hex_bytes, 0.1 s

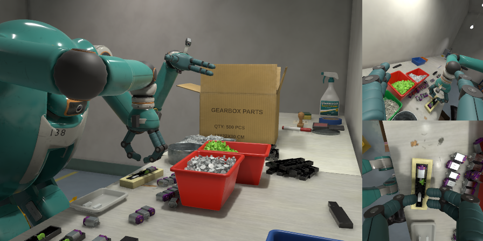R -100 262 937, 0 100 -1, 91 0 -42, 15, tips 0 -18 128, 12 14 130, -12 14 130. L 27 0 1153, 21 7 -97, -94 -27 -22, 126, tips 0 75 145, 12 -74 147, -12 -74 147. Camera 316, 0 16 99, 100 0 0

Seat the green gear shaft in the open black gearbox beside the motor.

800800800800800800EEC8008008008007F08008007F0800800800800800800800000800800800800800800800800800
